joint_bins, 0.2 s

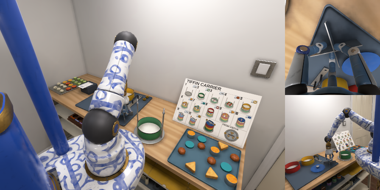R joints -35 48 21 103 -29 35 -37, 350 362 39, 0 -1 -100, -37 93 -1, 17, tips 0 -25 147, 11 5 147, -11 5 147. Torso joints 580. Base. Camera -55 -352 648, 54 68 -50, 78 -63 0

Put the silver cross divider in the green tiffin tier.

132 118 133 131 132 135 125 4 128 128 128 126 128 127 129 129 127 128 128 128 128
